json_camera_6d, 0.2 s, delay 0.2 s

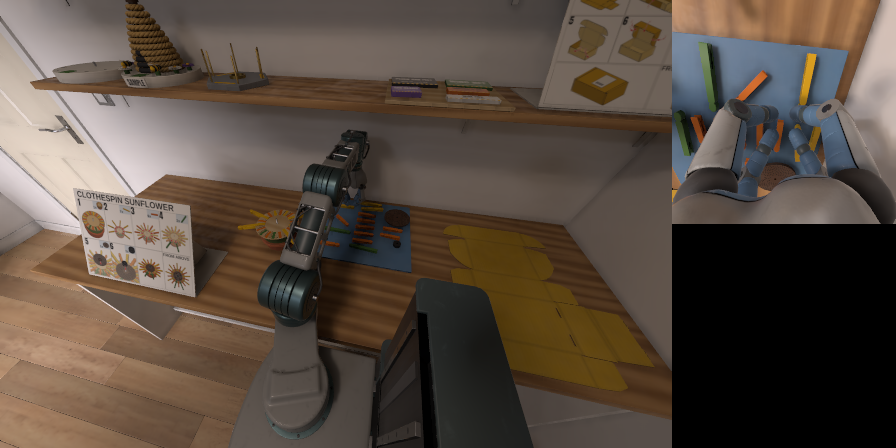R 68 -102 955, 0 69 72, 79 -44 43, 28, tips 0 -23 157, 23 0 158, 0 23 157, -24 0 157. Base. Head -78 44. Camera 675, 0 -72 -69
{"arm": {"position": [0.068, -0.102, 0.955], "rotation": [-0.615, -0.568, 0.546, 0.788, -0.441, 0.429], "gripper": 0.028, "thumb": [0.000, -0.023, 0.157], "index": [0.023, 0.000, 0.158], "middle": [0.000, 0.023, 0.157], "ring": [-0.024, 0.000, 0.157]}, "base": [0.000, 0.000, 0.000], "head": [-1.361, 0.767]}

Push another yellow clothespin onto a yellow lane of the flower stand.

{"arm": {"position": [0.147, -0.098, 0.987], "rotation": [-0.649, -0.558, 0.516, 0.761, -0.472, 0.445], "gripper": 0.028, "thumb": [0.000, -0.023, 0.158], "index": [0.024, 0.000, 0.158], "middle": [0.000, 0.024, 0.157], "ring": [-0.024, 0.000, 0.157]}, "base": [0.000, 0.000, 0.000], "head": [-1.360, 0.767]}
